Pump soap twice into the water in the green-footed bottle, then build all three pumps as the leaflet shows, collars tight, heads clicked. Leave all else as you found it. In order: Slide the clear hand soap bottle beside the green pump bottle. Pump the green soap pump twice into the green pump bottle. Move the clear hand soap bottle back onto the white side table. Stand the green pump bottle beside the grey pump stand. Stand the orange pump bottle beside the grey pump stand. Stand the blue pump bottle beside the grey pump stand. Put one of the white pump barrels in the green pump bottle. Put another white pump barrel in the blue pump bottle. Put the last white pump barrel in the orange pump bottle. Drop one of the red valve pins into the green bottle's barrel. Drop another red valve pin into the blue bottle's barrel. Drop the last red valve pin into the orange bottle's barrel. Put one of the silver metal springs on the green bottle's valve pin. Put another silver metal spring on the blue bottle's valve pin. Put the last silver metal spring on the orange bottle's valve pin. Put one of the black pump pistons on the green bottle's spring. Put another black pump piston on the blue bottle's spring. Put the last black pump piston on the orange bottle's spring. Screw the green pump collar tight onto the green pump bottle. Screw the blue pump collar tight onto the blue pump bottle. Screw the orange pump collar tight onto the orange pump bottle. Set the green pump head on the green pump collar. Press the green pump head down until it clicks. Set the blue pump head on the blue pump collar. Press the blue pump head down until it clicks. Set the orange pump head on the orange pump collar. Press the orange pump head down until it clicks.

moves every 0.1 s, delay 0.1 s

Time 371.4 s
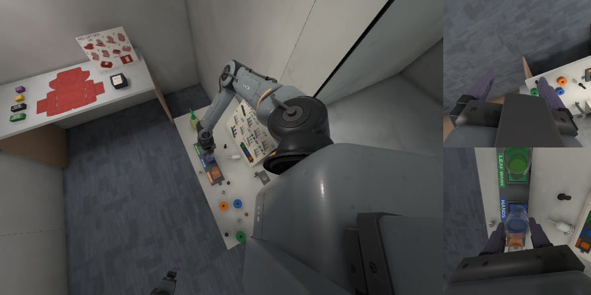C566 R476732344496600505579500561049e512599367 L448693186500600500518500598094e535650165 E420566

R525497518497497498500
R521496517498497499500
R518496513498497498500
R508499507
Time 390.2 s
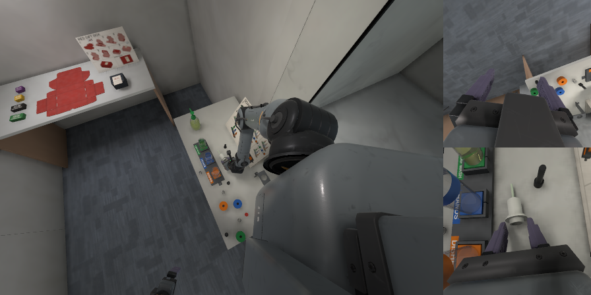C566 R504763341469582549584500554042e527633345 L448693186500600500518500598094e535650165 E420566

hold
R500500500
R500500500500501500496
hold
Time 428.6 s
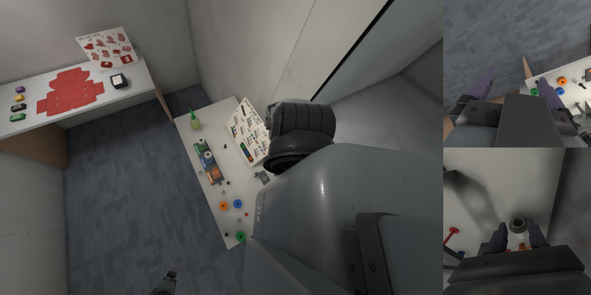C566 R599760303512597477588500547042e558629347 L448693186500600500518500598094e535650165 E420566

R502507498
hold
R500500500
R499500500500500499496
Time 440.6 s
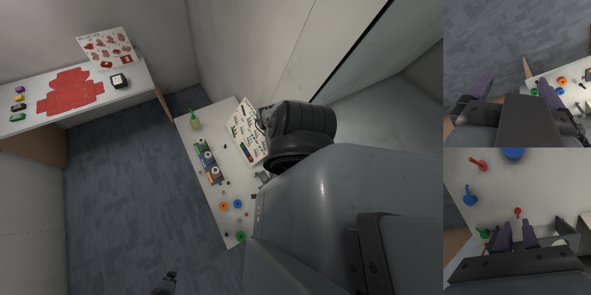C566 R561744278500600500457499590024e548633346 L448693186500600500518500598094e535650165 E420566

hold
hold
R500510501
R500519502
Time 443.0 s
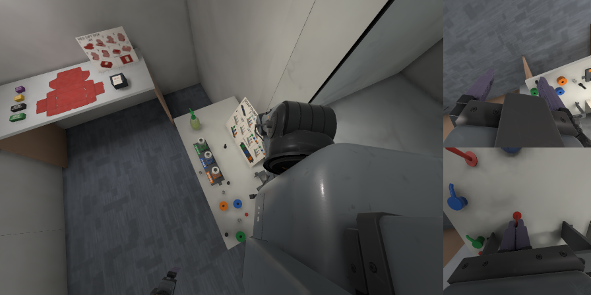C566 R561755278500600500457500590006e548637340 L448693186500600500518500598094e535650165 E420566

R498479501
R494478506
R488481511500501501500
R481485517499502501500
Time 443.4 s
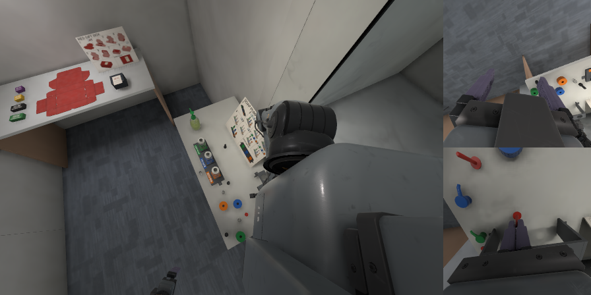C566 R559747280500600500457500590006e547632347 L448693186500600500518500598094e535650165 E420566

R476488522499502501500
R469488528500503501500
R465486532500503501500
R463485534499503501500
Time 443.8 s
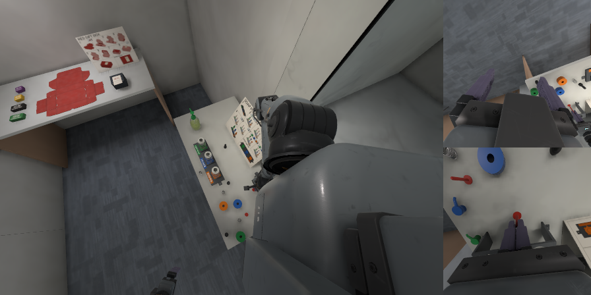C566 R549742289499600500460500592006e545625354 L448693186500600500518500598094e535650165 E420566

R462485535499503501500
R462485534500503501500
R462485534500503501500
R463486535499503501500
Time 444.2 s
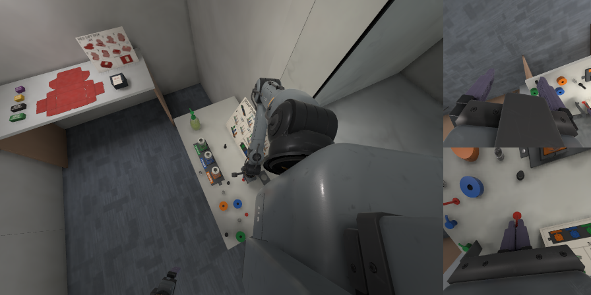C566 R531734306497600499465500594006e542609366 L448693186500600500518500598094e535650165 E420566

R462485535499503501500
R462485535500502501500
R462485534500502501500
R463485534500503501500
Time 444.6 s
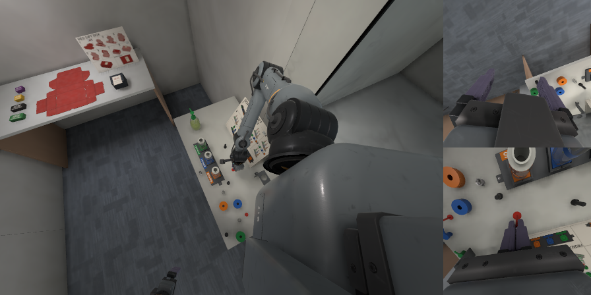C566 R516728320495600498468500595006e541601370 L448693186500600500518500598094e535650165 E420566

R462485535500503501500
R462485535499503502500
R462486535499503502500
R462487535500503501500
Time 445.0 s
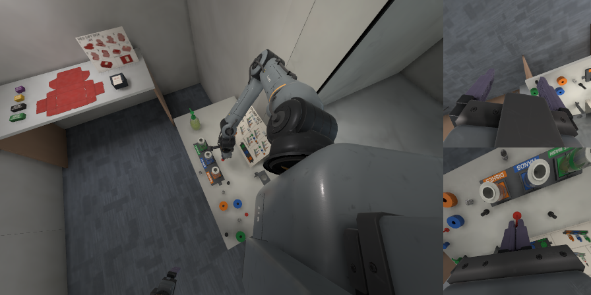C566 R499722336493600498473500596006e539594373 L448693186500600500518500598094e535650165 E420566

R461488535500503501500
R461491535500503501500e487498500
R462495535500503501500e484501499
R463497533500503502500
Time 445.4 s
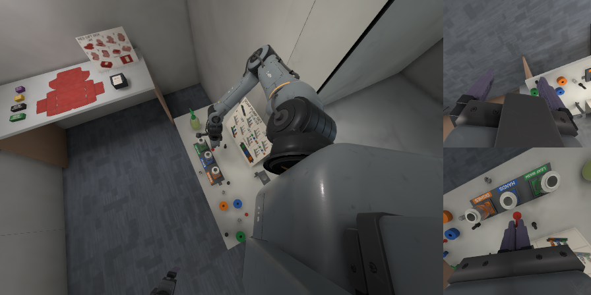C566 R482717352491600498477500597006e535592374 L448693186500600500518500598094e535650165 E420566

R467498530500503501500
R474496523500502501500
R481495515500501501500
R491498509
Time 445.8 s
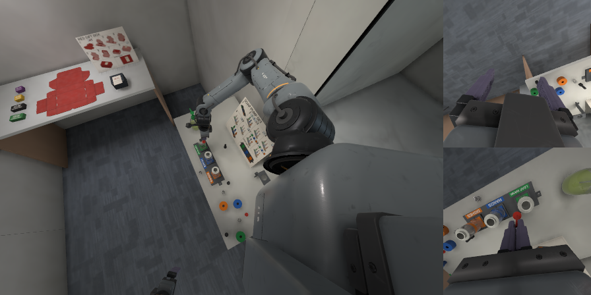C566 R467715365489599498481500598006e529594372 L448693186500600500518500598094e535650165 E420566

R498502503
R501503499
R501503499
hold
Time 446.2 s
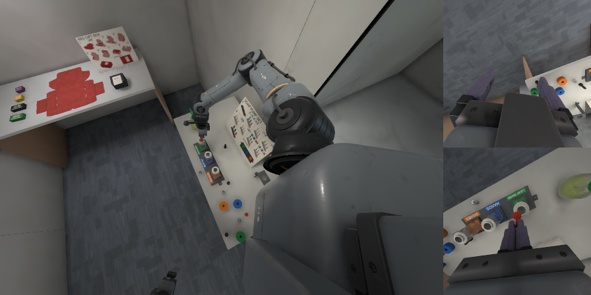C566 R465715367489599498482500598006e527595372 L448693186500600500518500598094e535650165 E420566

hold
R501500501
hold
hold
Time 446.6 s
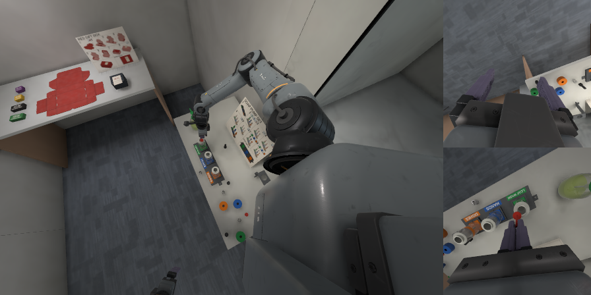C566 R465716367489599498482500598006e527595372 L448693186500600500518500598094e535650165 E420566

hold
R496505504
R493510508
R493510507
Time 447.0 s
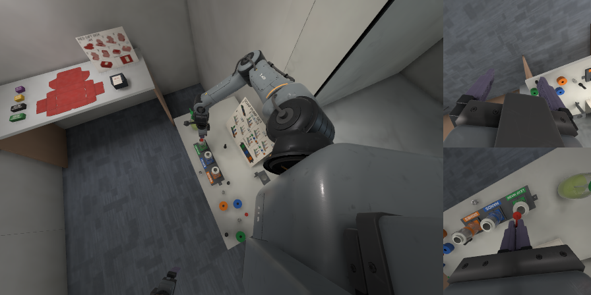C566 R465716368489599498482500598006e527596372 L448693186500600500518500598094e535650165 E420566

R496509505
R499508503
R500507500
R500504500
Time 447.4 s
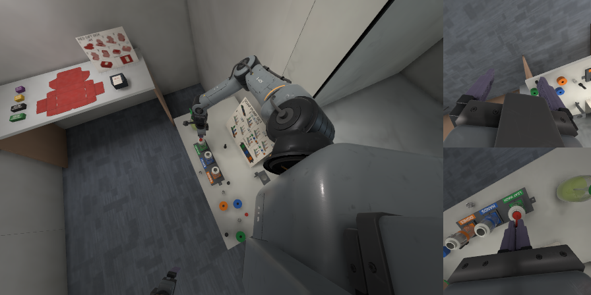C566 R463721370489599498482500598006e524599370 L448693186500600500518500598094e535650165 E420566

hold
hold
R500500500
R500501500500500499500
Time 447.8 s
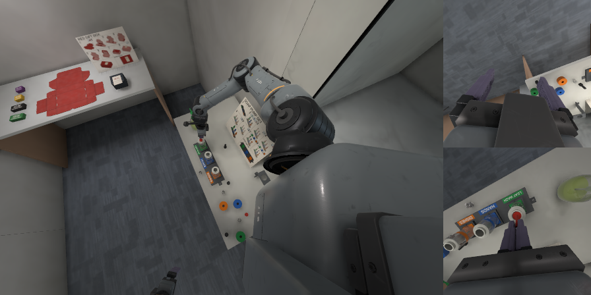C566 R463722370489599498482500598006e523599370 L448693186500600500518500598094e535650165 E420566

R498507500501500496500
R496513499502500492500
R496516498501500492500
R497516499501500494500
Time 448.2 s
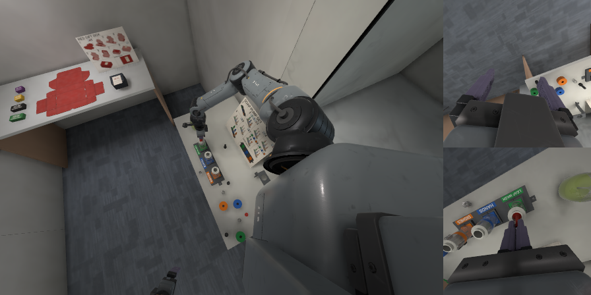C566 R462725370495600499482500598006e518603367 L448693186500600500518500598094e535650165 E420566

R500517500
R500515500501500499516
R500509501
hold
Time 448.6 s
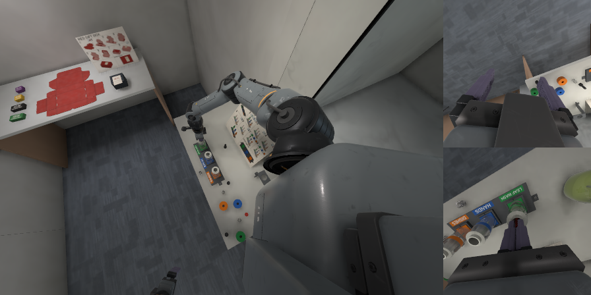C566 R461732370501600500482500598006e512609362 L448693186500600500518500598094e535650165 E420566

R500500500
hold
hold
hold
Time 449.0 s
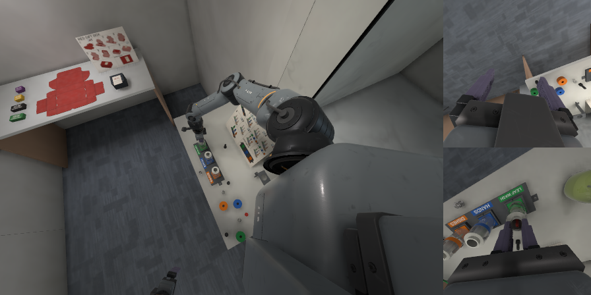C566 R461733370501600500482500598022e512609362 L448693186500600500518500598094e535650165 E420566

hold
R500490499
R501481497500500500503
R505481493
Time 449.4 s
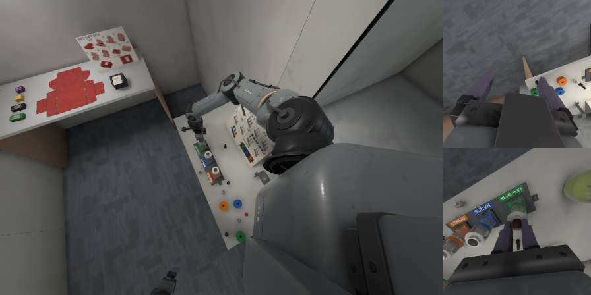C566 R461730369501600500482500598022e514606364 L448693186500600500518500598094e535650165 E420566

R510487486
R514495478
R518500473
R523503465
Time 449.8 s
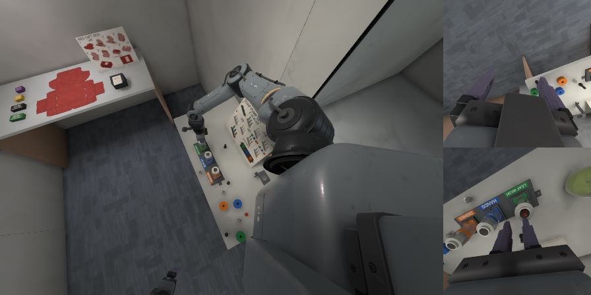C566 R465725364501600501482500598025e518603367 L448693186500600500518500598094e535650165 E420566

R526503459
R528503456
R528503455
R529503455
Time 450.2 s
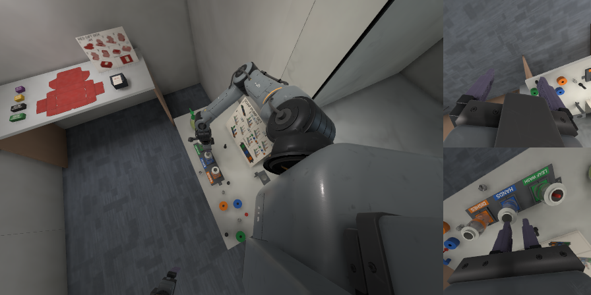C566 R478726344501600501482499598025e525604368 L448693186500600500518500598094e535650165 E420566

R528503456
R528504456
R529504455
R529505455
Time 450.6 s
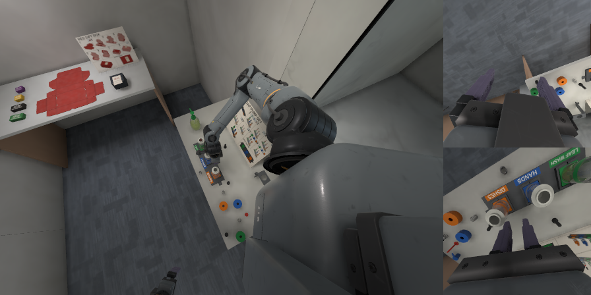C566 R491728324501600501482500598025e528608366 L448693186500600500518500598094e535650165 E420566

R528506456
R528507456e499517489
R528509456
R528510456
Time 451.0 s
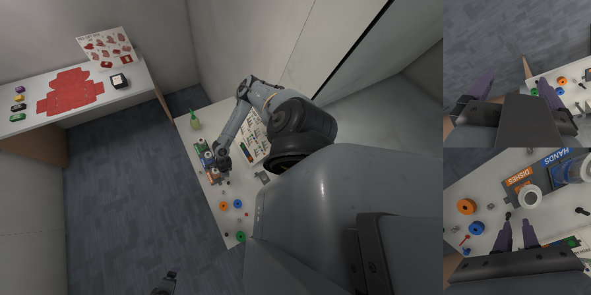C566 R502730306501600500482500598025e528614363 L448693186500600500518500598094e535650165 E420566

R528510456
R528511457
R528511457
R528511457
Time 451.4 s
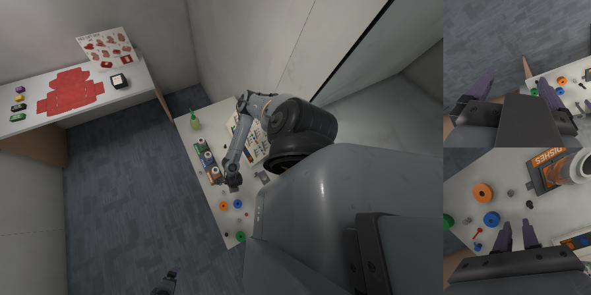C566 R515736284501600501482500598025e529628352 L448693186500600500518500598094e535650165 E420566

R527511457
R527511456
R528510456
R526510460
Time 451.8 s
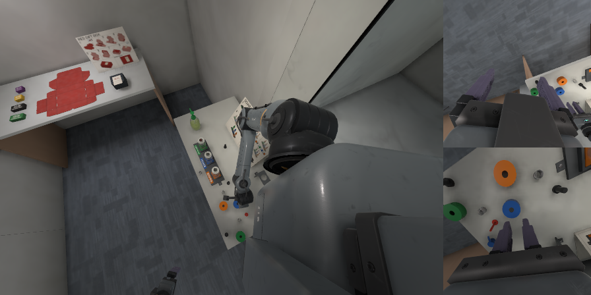C566 R528741265501600501482500598025e529638338 L448693186500600500518500598094e535650165 E420566

R523509465
R517505472499500501500
R511502481
R505502491500500500500
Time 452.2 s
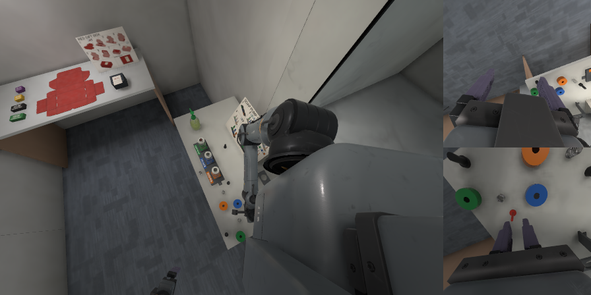C566 R536744251500600500482500598025e529643329 L448693186500600500518500598094e535650165 E420566

R502502497
R501501500
hold
hold
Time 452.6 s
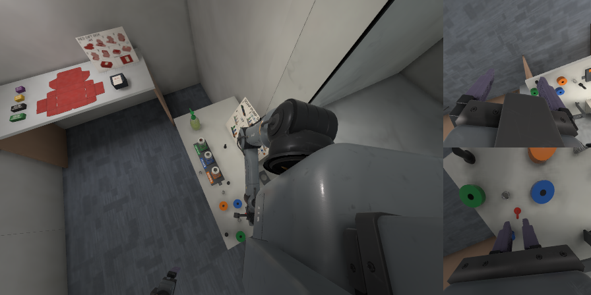C566 R538744249500600500482500598025e529645327 L448693186500600500518500598094e535650165 E420566

hold
R500510501
R501519501
R501520500
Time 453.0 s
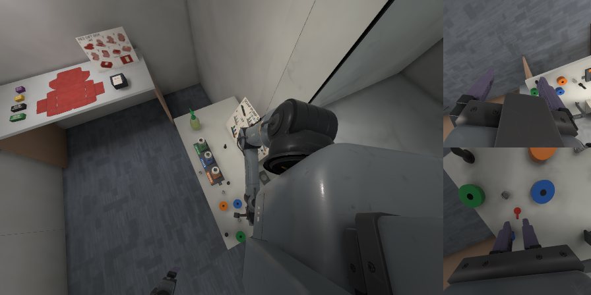C566 R538747249500600500482500598025e528645325 L448693186500600500518500598094e535650165 E420566

R501517500500500500497
R500514501
R500511500
R500507500
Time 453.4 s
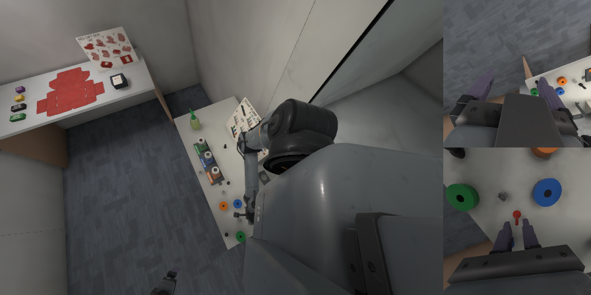C566 R538754249500600500482500598025e528646322 L448693186500600500518500598094e535650165 E420566

R500502500500500500497
hold
R500500500500500500497
hold
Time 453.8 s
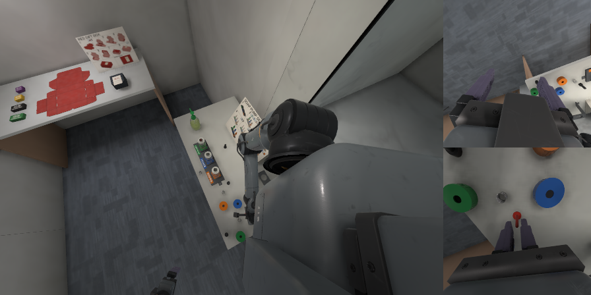C566 R538756249500600500482500598019e528647321 L448693186500600500518500598094e535650165 E420566

R500500500500500500497
hold
R500500500500500500497
hold
